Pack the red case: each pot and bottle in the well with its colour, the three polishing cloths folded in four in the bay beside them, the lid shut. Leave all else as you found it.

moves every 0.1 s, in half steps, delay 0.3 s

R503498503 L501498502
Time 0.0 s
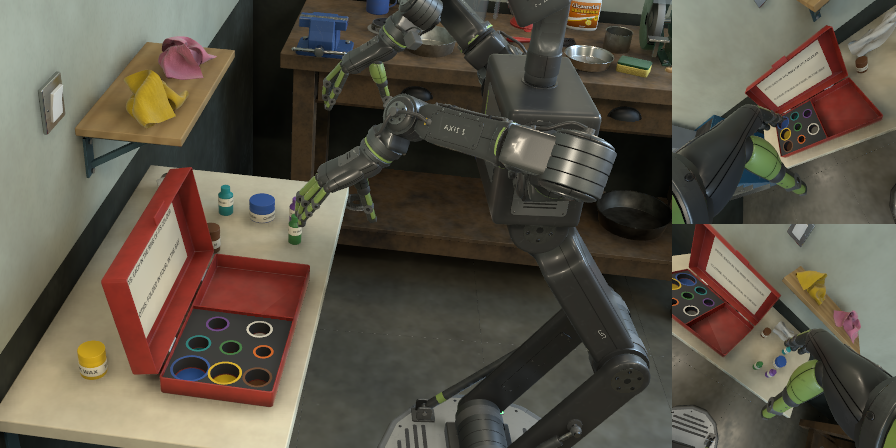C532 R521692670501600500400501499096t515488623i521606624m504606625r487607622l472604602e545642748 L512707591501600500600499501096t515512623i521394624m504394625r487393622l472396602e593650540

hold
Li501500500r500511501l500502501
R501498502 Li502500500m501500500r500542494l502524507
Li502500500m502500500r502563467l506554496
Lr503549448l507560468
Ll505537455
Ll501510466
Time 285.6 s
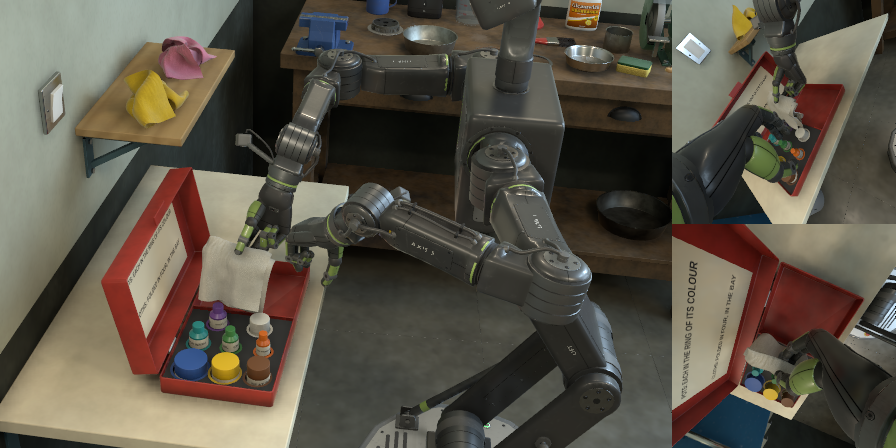C532 R469740608456543421505589546002t516540623i523557625m507557625r490543556l478542551e511690704 L503727577494600506571509430040t515481624i524426625m506425625r490460566l478461560e587687520

R503520490485500502500e504544507
R503518495487500503500e503532505
R504520499491500502500
R502520501
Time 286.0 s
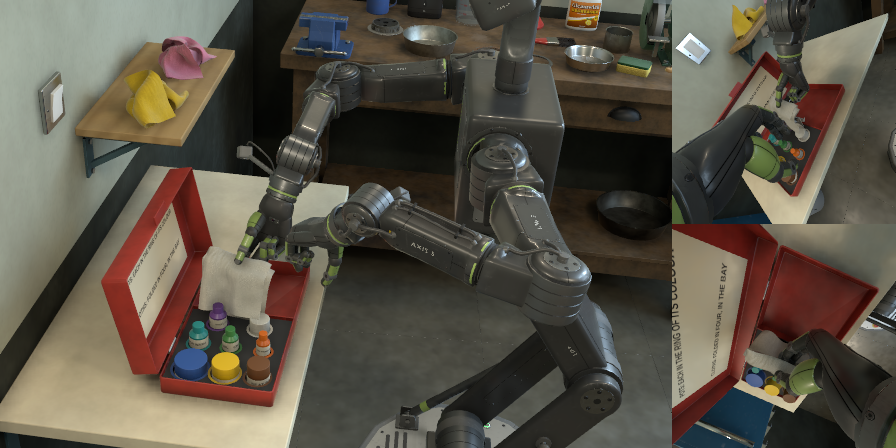C532 R469744606456535417505593536002t516540623i523557625m507557625r490543556l478542551e512698706 L503727577494600506571509430040t515481624i524426625m506425625r490460566l478461560e587688520

R502518501498498501500
R503518503
R503518505500500500500
R504516507
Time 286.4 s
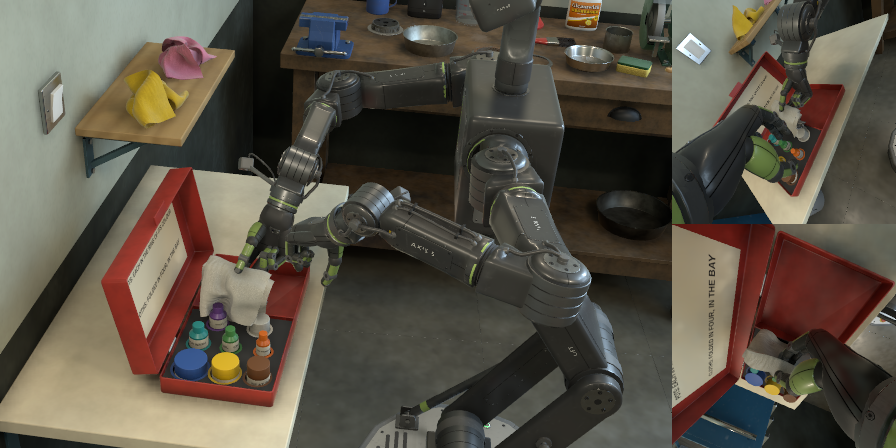C532 R469748605456530415504595531002t516540623i523557625m507557625r490543556l478542551e512703708 L503727577494600506571509430040t515481624i524426625m506425625r490460566l478461560e587688520

R503514511504500499500
R504512516506500500500
R504510518508500500500
R505508520509500498500
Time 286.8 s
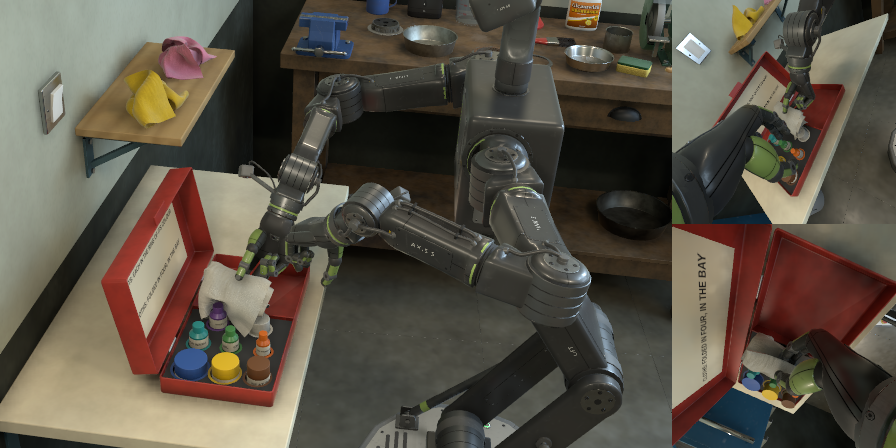C532 R470752606456530415504595531002t516540623i523557625m507557625r490543556l478542551e513706708 L503727577494600506571509430040t515481624i524426625m506425625r490460566l478461560e587688520

R504506522511500499500
R504508524513500499500
R504508524513500499500
R506506524515500498500
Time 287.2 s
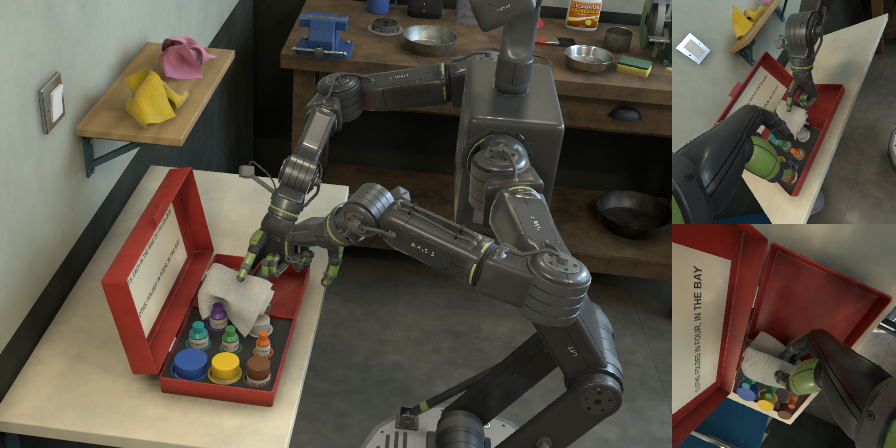C532 R470755609456535417504593537002t516540623i523557625m507557625r490543556l478542551e513705709 L503727577494600506571509430040t515481624i524426625m506425625r490460566l478461560e587688520

R506506524517500498500
R506506524518500496500
R506508524518502496500
R504506522517502498500
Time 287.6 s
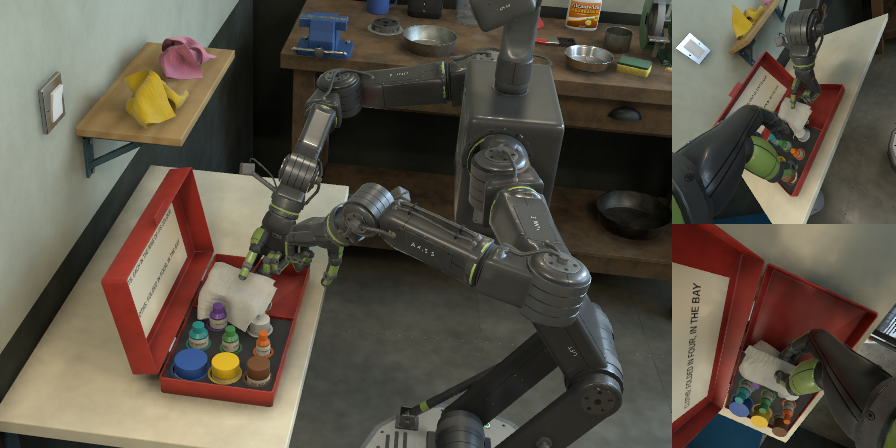C532 R471758614457544422505588547002t516540623i523557625m507557625r490543556l478542551e513703710 L503727577494600506571509430040t515481624i524426625m506425625r490460566l478461560e587688520

R503504519515500500500e500502492
R503502513511500499500e502508494
R504502509506500500500e502512494
R503498505e501508496
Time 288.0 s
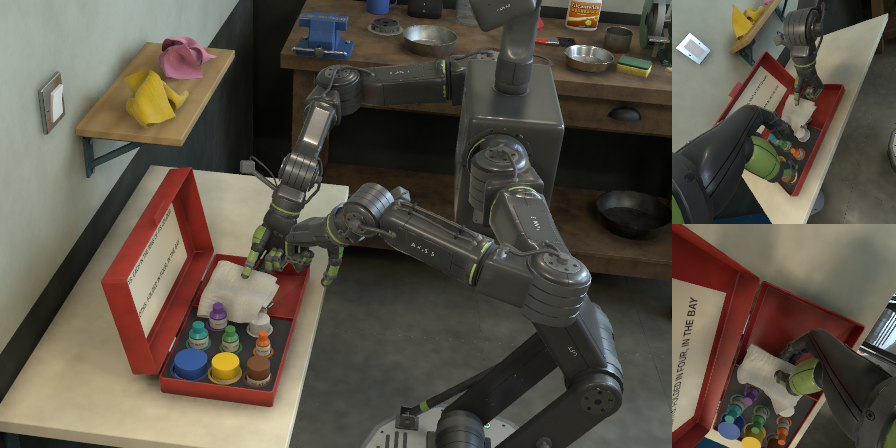C532 R471760619457555428507581558002t516540623i523557625m507557625r490543556l478542551e512701709 L503727577494600506571509430040t515481624i524426625m506425625r490460566l478461560e587688520

Re501502498
R501498502500500500500
hold
hold
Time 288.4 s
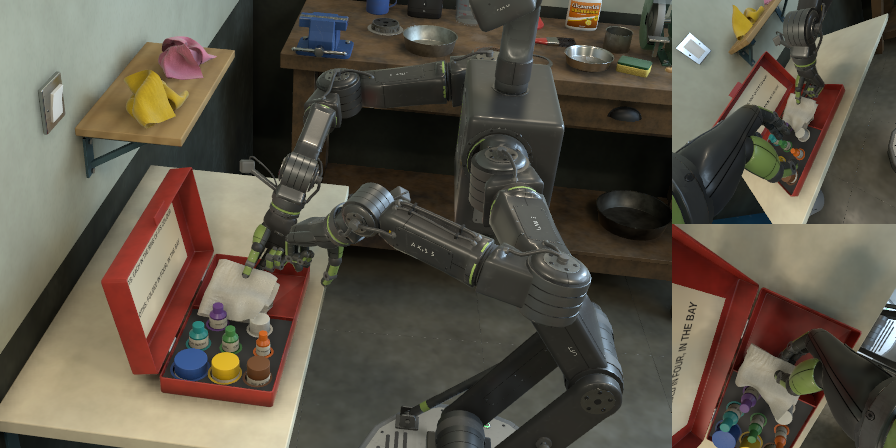C532 R471761621457558430507579561002t516540623i523557625m507557625r490543556l478542551e512703708 L503727577494600506571509430040t515481624i524426625m506425625r490460566l478461560e587688520

hold
R503498503502500501500e501508496
R505498505504500499500e503514497
R506502510507500498500e502514492
R503502513509500498500e502508494
R504506518513500499500e500502492
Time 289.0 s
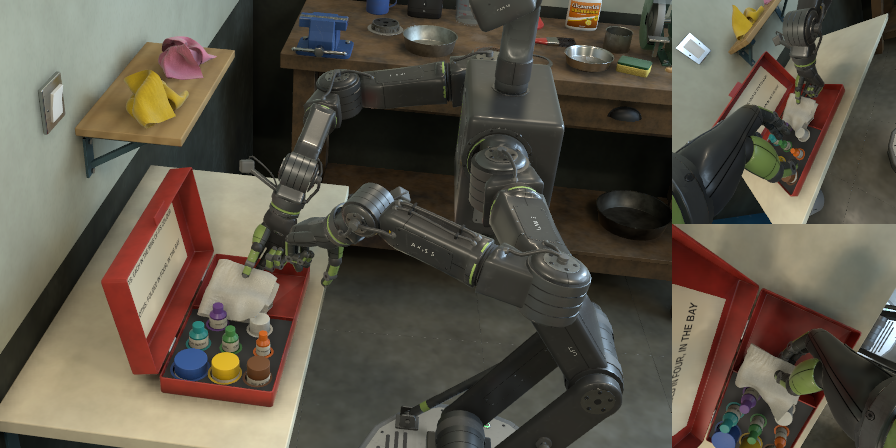C532 R471761621458558431507579562002t516540623i523557625m507557625r490543556l478542551e512703708 L503727577494600506571509430040t515481624i524426625m506425625r490460566l478461560e587688520

R505504520515500500500e500500492
R505504520515500500500e500498492
R505506520515500498500e501506488
R505506520517502498500e502508486
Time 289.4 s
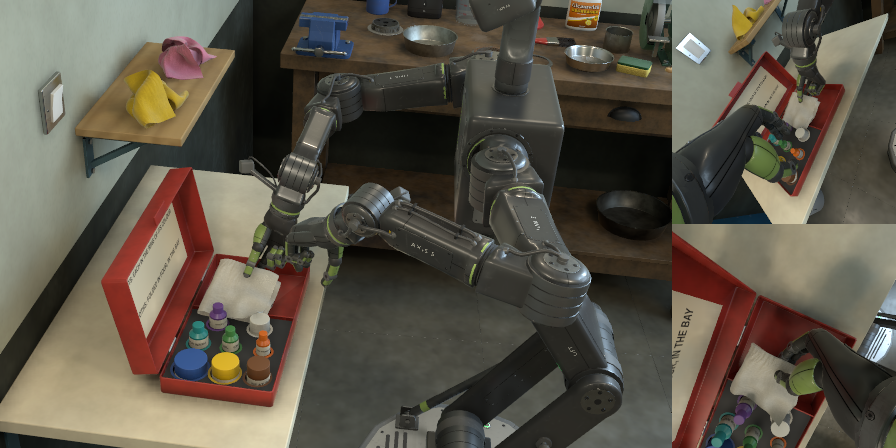C532 R472762624458563435508574567002t516540623i523557625m507557625r490543556l478542551e513705708 L503727577494600506571509430040t515481624i524426625m506425625r490460566l478461560e587688520

R505508520517502498500e502508486
R504506518517500498500
R504506516517500498500
R504506516517500498500
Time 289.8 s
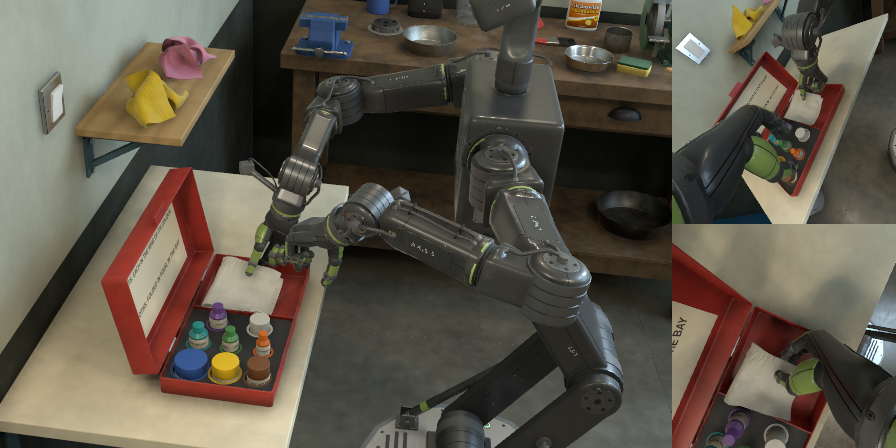C532 R472764628459571443509566575002t516540623i523557625m507557625r490543556l478542551e513706706 L503727577494600506571509430040t515481624i524426625m506425625r490460566l478461560e587688520

R502508515517500498500i499493498e503508480
R503508513517500498500e506516479
R505508514518500496500e506512479
R505506514517500498500e504506478
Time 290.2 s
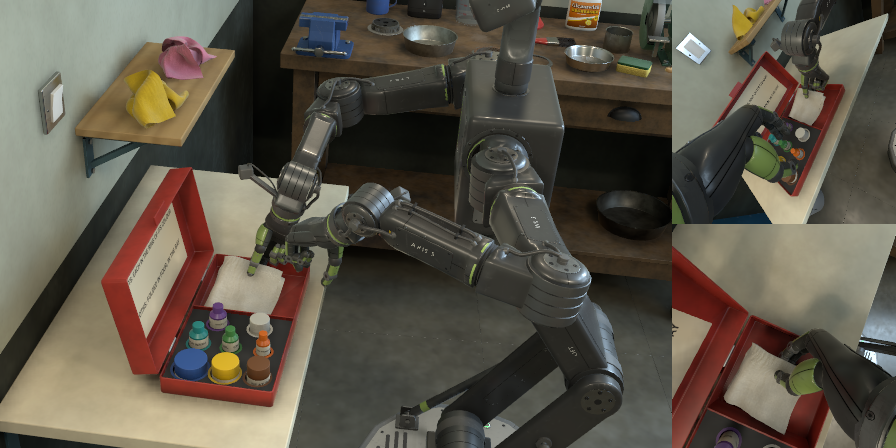C532 R473766632460579453509554583001t516540623i523557625m507557625r490543556l478542551e513705703 L503727577494600506571509430040t515481624i524426625m506425625r490460566l478461560e587688520

R505508512517500498500e503500474
R503506511515502498500
R504502509513502499500
R504502509510500501500
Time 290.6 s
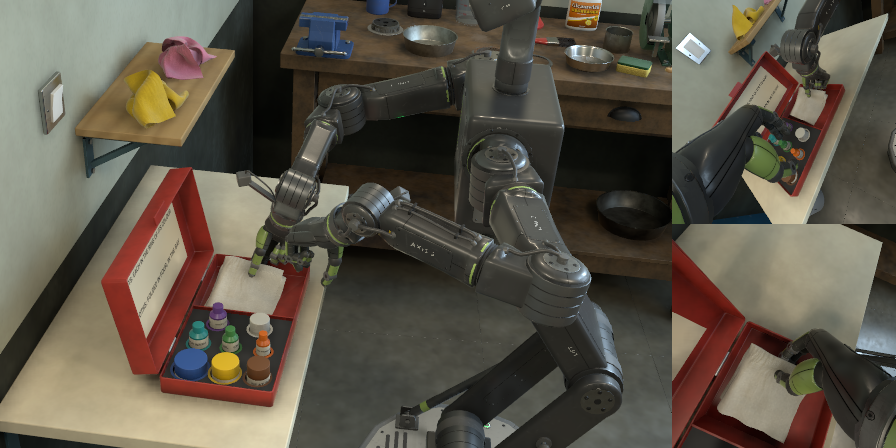C532 R473769635462584462510544589001t516540623i523557625m507557625r490543556l478542551e514708699 L503727577494600506571509430040t515481624i524426625m506425625r490460566l478461560e587688520

R502500507506500500500
hold
hold
hold
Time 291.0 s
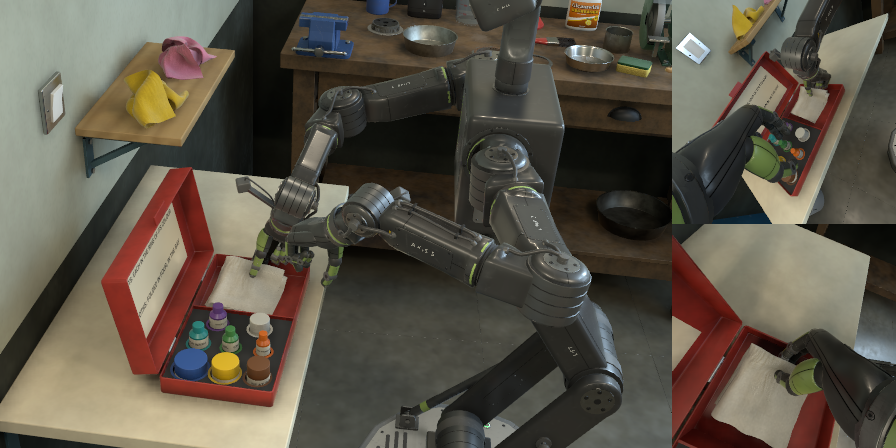C532 R474770637462588471511535593001t516540623i523557625m507557625r490543556l478542551e514707696 L503727577494600506571509430040t515481624i524426625m506425625r490460566l478461560e587688520

hold
R502498501t500507498i499495498m499495498r500499502l500500501
Rt500499500i500499499m499500499r500498506l500499503
R502498499t499494501i501502500m500502500r500497507l501498507
Rt499491501i501505500m500506500r500499507
R503496497t499492501
R501496496t500493500i500506500m500507500r500500502l500500502
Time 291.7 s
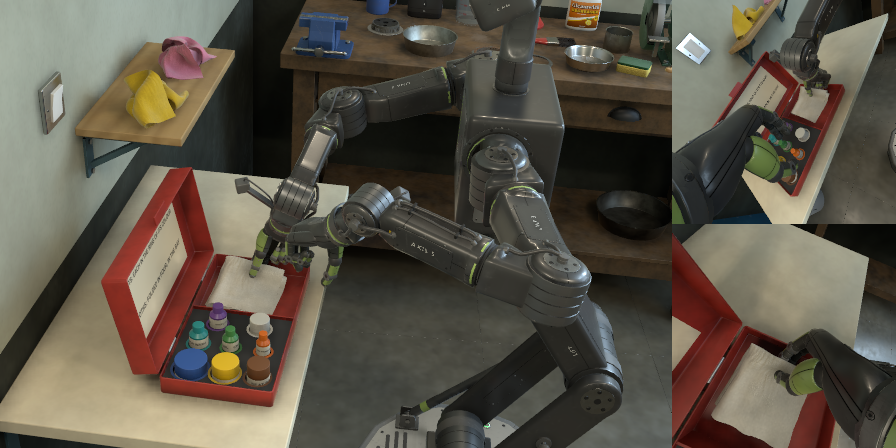C532 R473770637462588472511534593002t516540623i523557625m506557625r490542557l478541552e514707695 L503727577494600506571509430040t515481624i524426625m506425625r490460566l478461560e587688520

R501496498t500497500r500500502
R501496498t500497500i500504500m500506500
R501494498m500505501
R502494499t500498500i500502500m500505501
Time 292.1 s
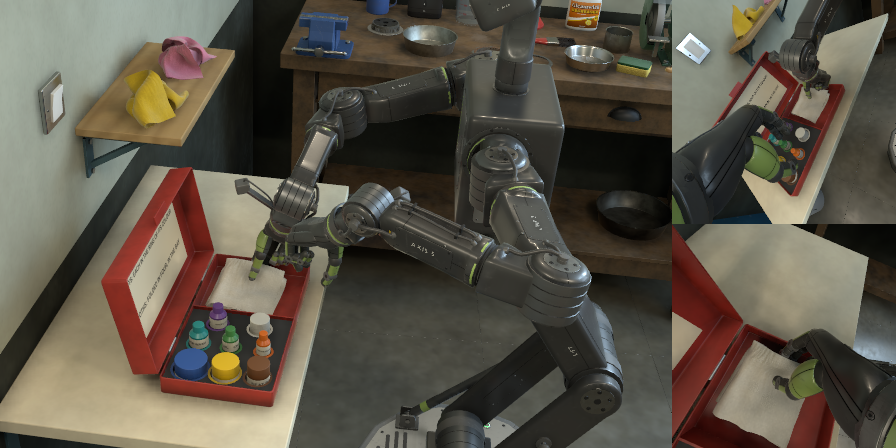C532 R473770636462588472511534593015t515531624i524562625m506562625r490540565l479540558e515707694 L503727577494600506571509430040t515481624i524426625m506425625r490460566l478461560e587688520

R502494501m500502500
R503492503t500499500m500499500
R504488509
R504486516t500499500i500501500
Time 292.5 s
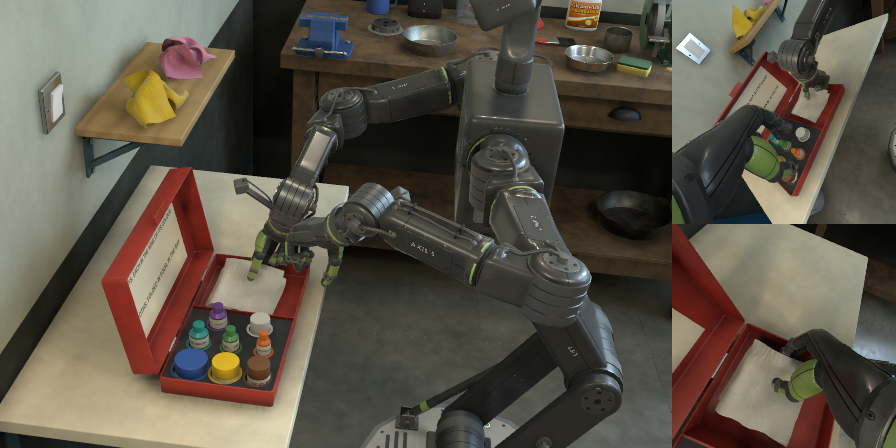C532 R473770635462588472511534593025t515528624i524566625m506569625r490540566l479540559e515707693 L503727577494600506571509430040t515481624i524426625m506425625r490460566l478461560e587688520

R503486519
R503484519t500498500
R505484520
R505486520m500501500
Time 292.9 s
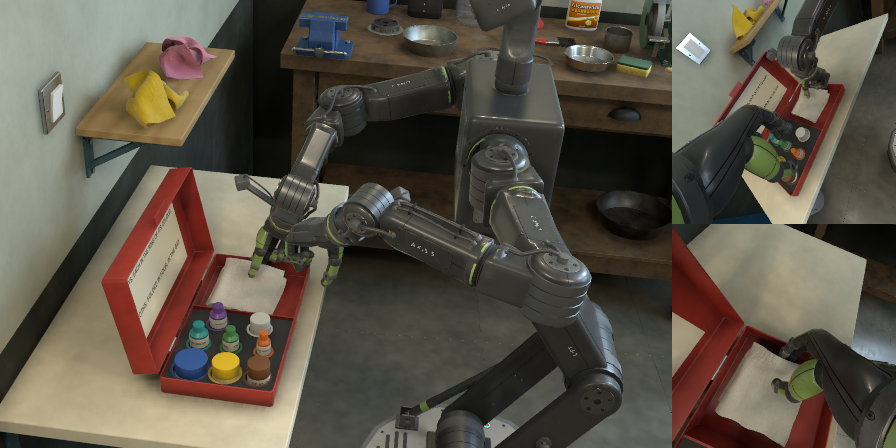C532 R474768636462588472511534593026t515527624i524567625m506568625r490540566l479540559e514706695 L503727577494600506571509430040t515481624i524426625m506425625r490460566l478461560e587688520

R505486520
R505482520i500501500
R506480522
R508478523
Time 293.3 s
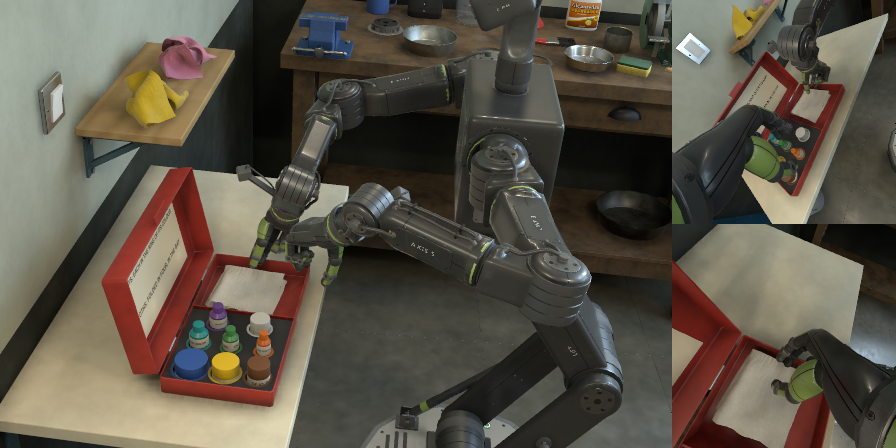C532 R474765640462588472511534593028t514525624i524568625m506568625r490540566l479540559e513705699 L503727577494600506571509430040t515481624i524426625m506425625r490460566l478461560e587688520

R508476523
R509474521
R509474521
R508474523
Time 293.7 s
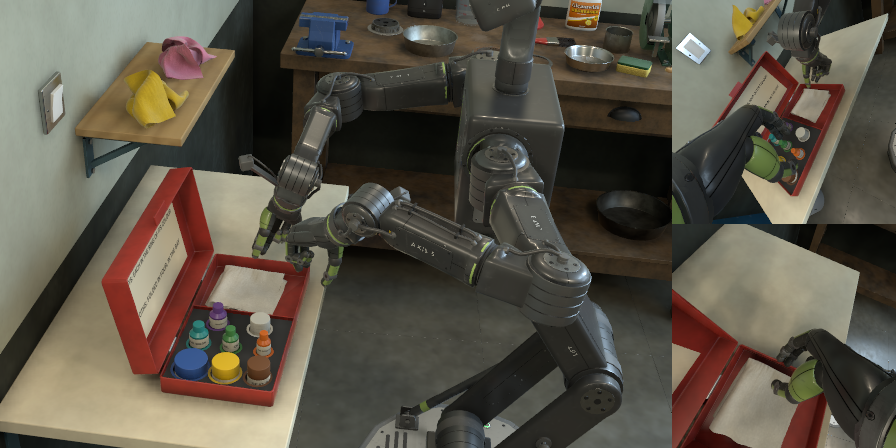C532 R475761645462588472511534593029t514525624i524569625m506569625r490540566l479540559e512702704 L503727577494600506571509430040t515481624i524426625m506425625r490460566l478461560e587688520

R509476521e497472518
R508478517e497466512
R505484512e498476506
R504490509e499482504
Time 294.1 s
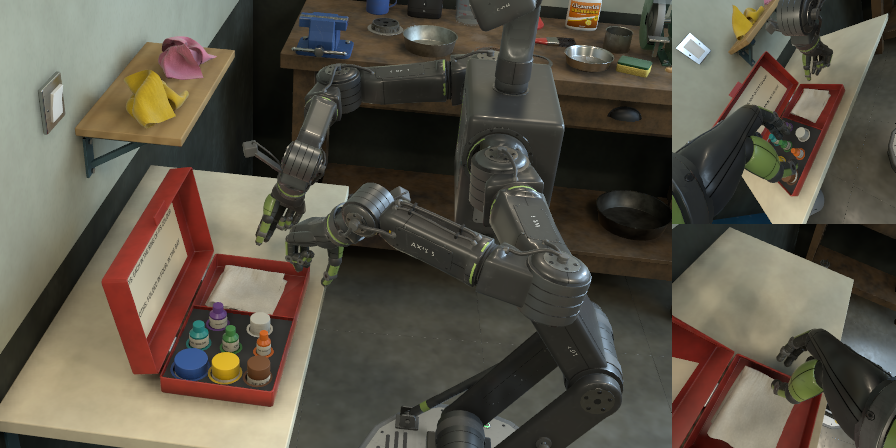C532 R476756649462588472511534593029t514525624i524569625m506569625r490540566l479540559e512700709 L503727577494600506571509430040t515481624i524426625m506425625r490460566l478461560e587688520

R502494507
hold
hold
hold
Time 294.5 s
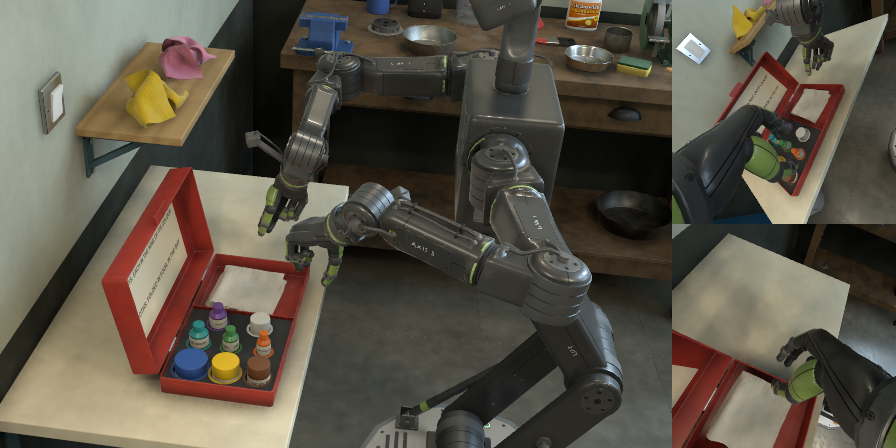C532 R477753651462588472511534593029t514525624i524569625m506569625r490540566l479540559e512694712 L503727577494600506571509430040t515481624i524426625m506425625r490460566l478461560e587688520

R503494503502496501500t501498500i500502500m500502500
R505486505504492499500t501496500i500503500m500504500
R503476511509488498500m500503500e500468500 Le500500500
R504466516511484497500t500497500i500503500m500503500e501448498
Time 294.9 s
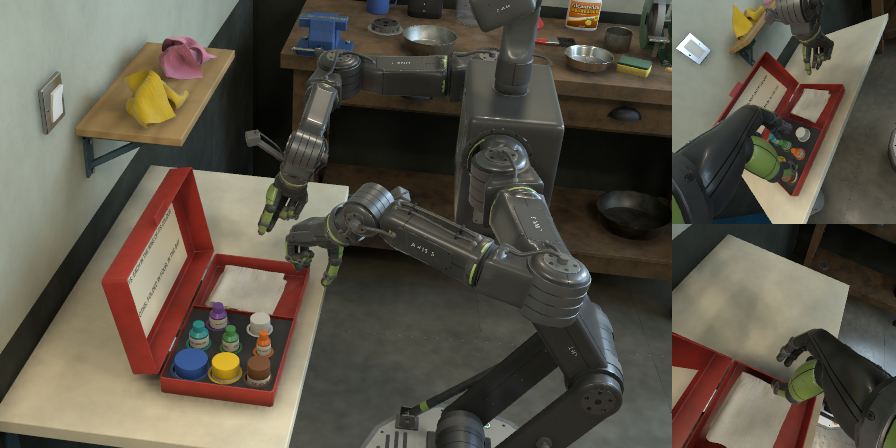C532 R477753652462588472511534593029t514525624i524569625m506569625r490540566l479540559e512694712 L503727577494600506571509430040t515481624i524426625m506425625r490460566l478461560e587689520

R505458518515480498500t500498500
R507454521518476496500t500497500i500503500m500503500
R507450521519474497500e506448502
R506450522519474497500t500497500i500503500m500503500e510436503
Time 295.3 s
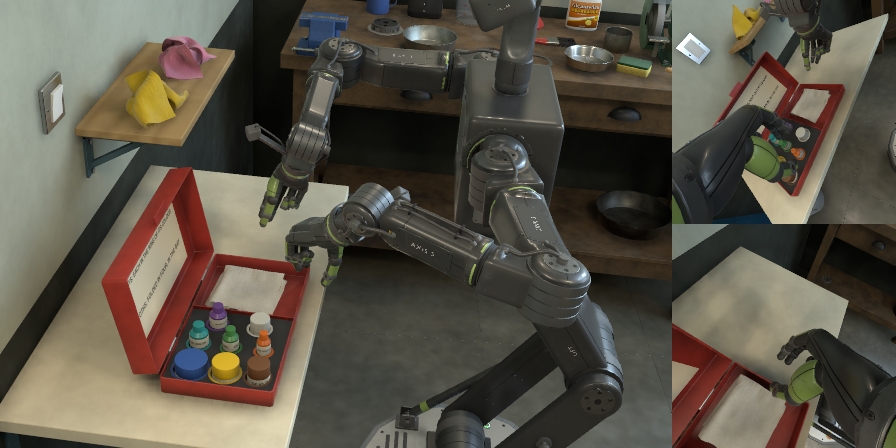C532 R478748654466591475502527596037t515521624i524573625m506573625r490540566l479540559e512687713 L503727577494600506571509430040t515481624i524426625m506425625r490460566l478461560e587689520

R507450521519474497500e512440503
R507452521519474497500t500497500i500503500m500503500e513446506
R507450521518474496500e514450504
R506450522518474496500t500497500i500503500m500503500e515454506
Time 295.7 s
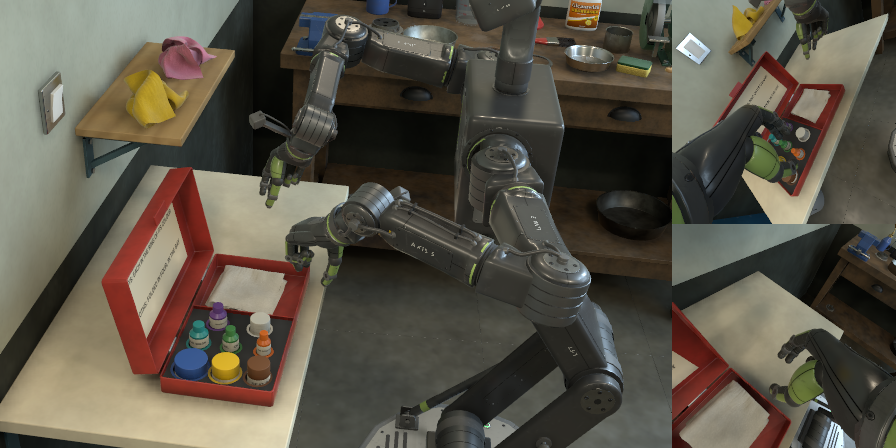C532 R479738659472594482483514598043t515518624i524576625m506576626r490540566l479540559e513676714 L503727577494600506571509430040t515481624i524426625m506425625r490460566l478461560e587688520

R506452522519474497500e517450505
R505452520519474497500t500496500i500504500m500503500e521446499
R502450515519474499500e521450499
R499452512518474501500t500495500i500504500m500504500
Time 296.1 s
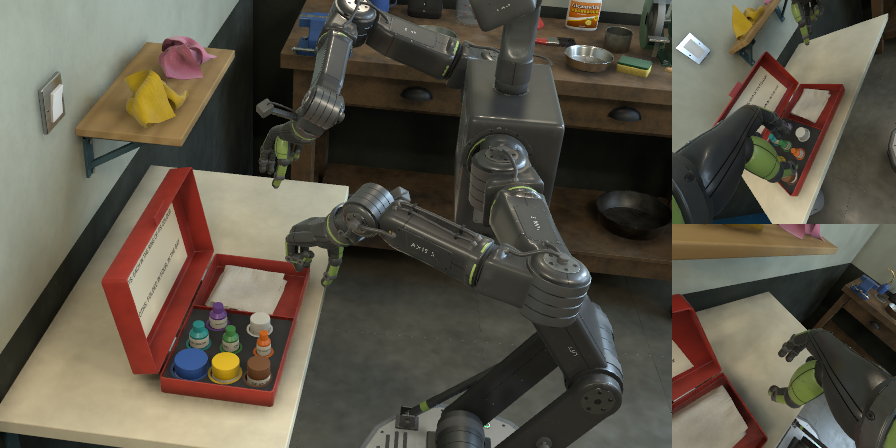C532 R480728663478597490464501593049t515515624i524579625m506580626r490540566l479540559e516665716 L503727577494600506571509430040t515481624i524426625m506425625r490460566l478461560e587688520

R494452509517474505500t500497500
R488452505517474507500t500496500i500504500m500504500
R485452500515474506500
R484454498514474508500t500496500i500504500m500504500
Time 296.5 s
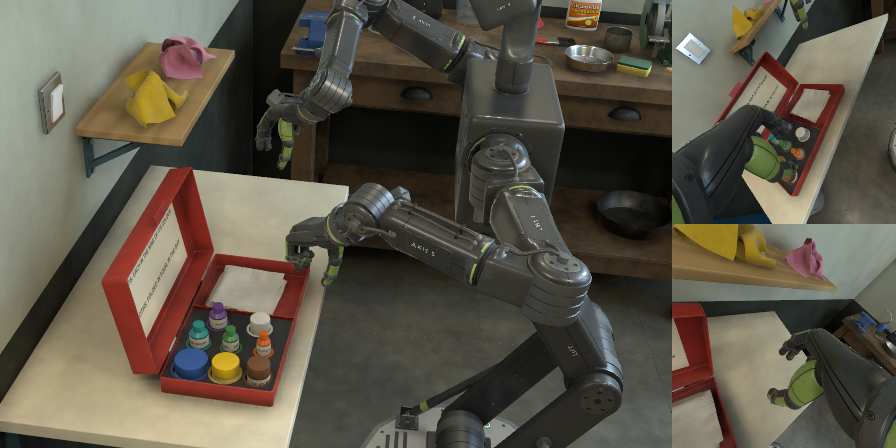C532 R480718666479598500447489584058t515510624i524583625m506583626r490540566l479540559e520654717 L503727577494600506571509430040t515481624i524426625m506425625r490460566l478461560e587688520

R484454498516474510500
R484452500516472510500t500495500i500504500m500504500
R484452500514472508500
R484454500514474508500t500496500i500504500m500504500
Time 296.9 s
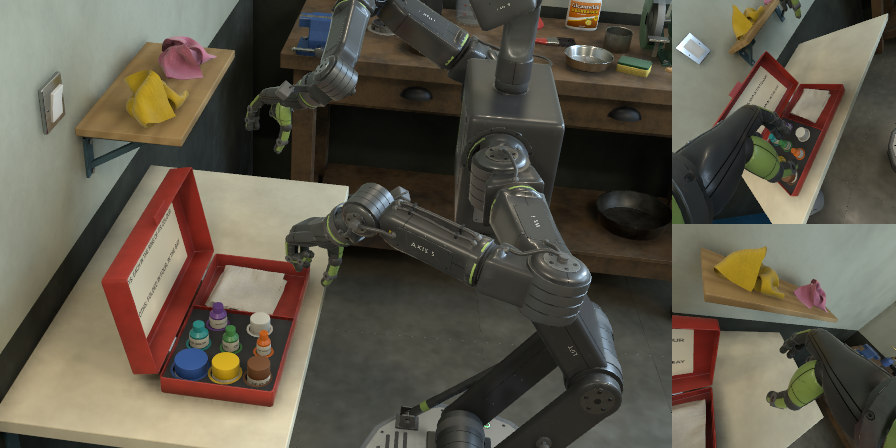C532 R476709666474596505434478572065t515507624i524587625m506587626r490540566l479540559e524649718 L503727577494600506571509430040t515481624i524426625m506425625r490460566l478461560e587688520

R484456500514474510500
R480460499514474510500t500497500i499503500m500503500
R475464500512476508500
R469472498511480507500t500497500i500502500m500503500
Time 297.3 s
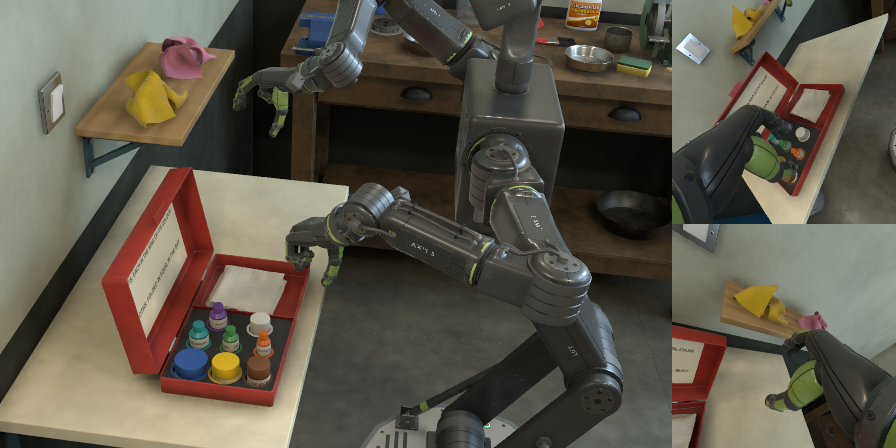C532 R471698666465593511422465552075t515502624i524592625m506592626r490540566l479540559e527644720 L503727577494600506571509430040t515481624i524426625m506425625r490460566l478461560e587688520

R463482498507482506500
R457488499505482505500t501498500i500503500m500503500
R454490500503484505500i500502500
R455492498503484505500t500498500i500503500m500502500
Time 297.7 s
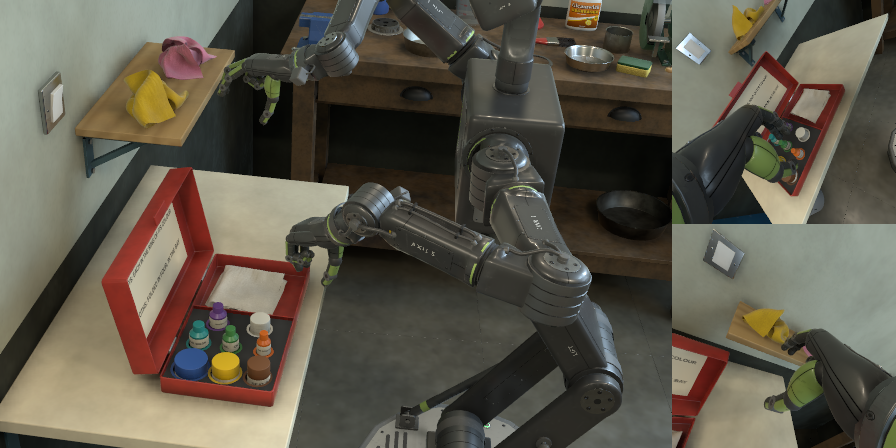C532 R465692665458590512417457534081t514498624i524595625m507595626r490540566l479540559e529642722 L503727577494600506571509430040t515481624i524426625m506425625r490460566l478461560e587688520

R455492498505484505500t500498500i500501500
R457492499505484505500
R461492498503486505500
R467494499501488502500
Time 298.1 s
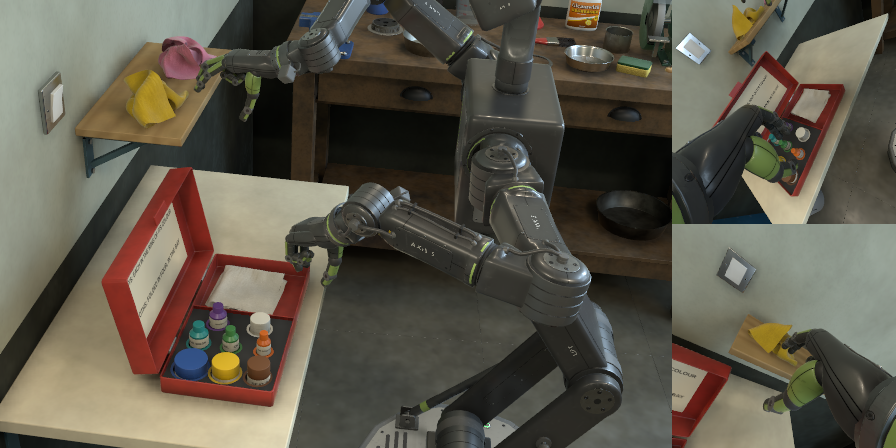C532 R454690664454588510414453522087t515496624i524598625m507597626r490540566l479540559e528644724 L503727577494600506571509430040t515481624i524426625m506425625r490460566l478461560e587688520

R477496500501492502500
R487496501501496502500
R496496501499498502500
hold
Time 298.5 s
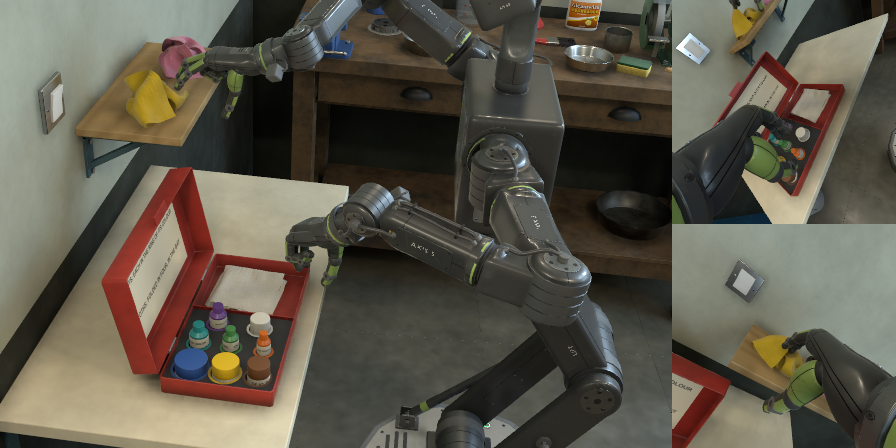C532 R446689663452587507414451514088t515495624i524598625m507598626r490540566l479540559e527646725 L503727577494600506571509430040t515481624i524426625m506425625r490460566l478461560e587688520

hold
hold
hold
hold
R503498503
